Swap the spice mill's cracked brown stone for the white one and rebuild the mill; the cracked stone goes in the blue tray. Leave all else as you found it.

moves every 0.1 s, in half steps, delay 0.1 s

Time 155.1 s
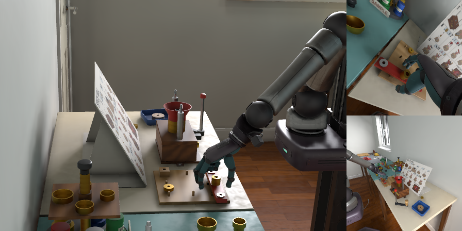C520 R541688624500600500401500488060t515511625i524588625m506585625r491540566l479539560e627580665

Rt500509500i500488500m500488500
Rt500509500i500488500m500488500
Rt500509500i500488500m500488500
Rt500505500i500489500m500495500
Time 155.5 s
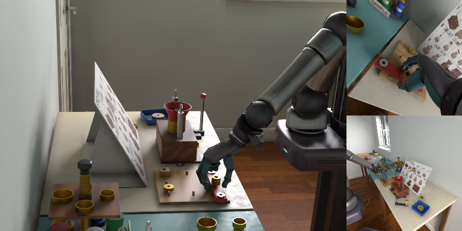C520 R541688624500600500401500488033t515523625i524573626m506570626r491540566l479539560e627580665

Rt500501500i500494500
Rt501511497i499496499m500494498
Rt503533488i498486495m499483493r500500498l500500498
Rt506548474i497477490m499475487r500500497l500500497
Ri497477490m499475487
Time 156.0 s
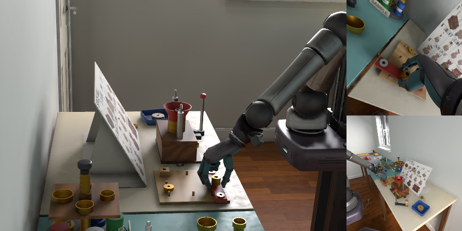C520 R541688624500600500401500488024t515527624i524566625m508566625r491540564l479539558e627580665

Rt506545476i497477491m497475488r500500497l501500497
Rt506542479i497479492m497476489r500500497
Rt505538482i498480493m500479490l501501498
Rt504533486i497484495m496481492r499500497l500500498
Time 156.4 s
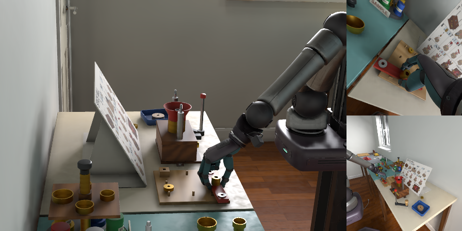C520 R541688624500600500401500488023t515528624i525566625m506566626r491540561l479539555e627580665

Rt503525491i498488496m501486494l500500498
Rt502521494i498490498m500488496r500501497l500500498
Rt502516496i499492498m500490497l500501498
R502496502r500501498
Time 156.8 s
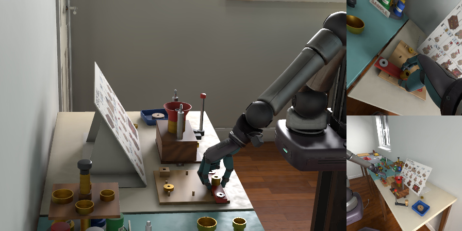C520 R541688624500600500401500488025t515526624i524566625m507566626r491541558l479540553e627580665

R502492502i499493498r499501499l500501499
R502484502t502520494i499492498m499489496r499501499l500501499
R500474502t502524492i498490497m499488495
R500458502t502525492i498489497m499487495r500502499l500501499
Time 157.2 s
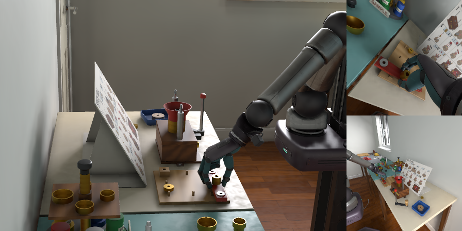C520 R541687624500600500401500488025t515526625i524566625m506566626r490541557l478541551e627580666

R500444504t502527491i498488496m499486494
R499424508t503529490i499487496m499485494
R497410512t503529489m500485493
R492396521t503530489i499486496
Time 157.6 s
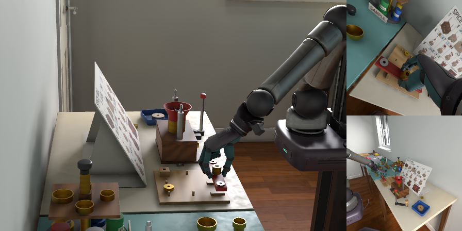C520 R540678625500600500401500488024t515527624i523566625m506566626r490543556l478542551e628576671

R489390533t502529489
R481386550
R475390564t502527491i498488496m498485494
R470400579t502525492i498489497m498486495
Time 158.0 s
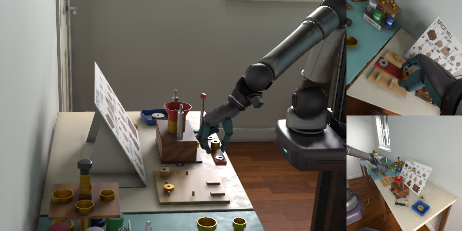C520 R537657632500600500401500488024t515527624i524566625m507566626r490543556l478542551e627568689

R465410591t502524493m499487495
R459424602t501522493i499490497m499488495
R457438610t501521494i499491497m500489495
R456452616t501519495i499492498m499489496
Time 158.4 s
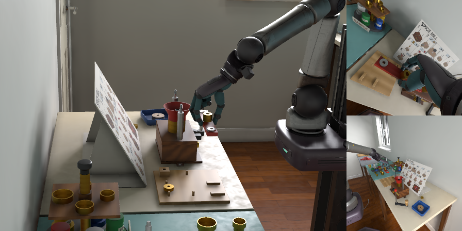C520 R532645645500600500401500488024t515526625i524566625m506566626r490543556l478542551e625566702

R454462618t501520494i499491498
R454468620t502523492i499490497m499488495
R452472620
R454476618e500502544
